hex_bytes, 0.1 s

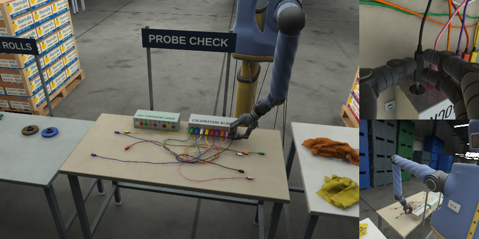R 317 1068 1497, -55 83 9, -82 -55 16, 7, tips 0 -15 175, 15 14 177, -15 14 177. Base. Camera 1123, 0 54 84, 100 0 0

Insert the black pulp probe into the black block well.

7E180180D800800800FFF800800800800800800800800800800800800
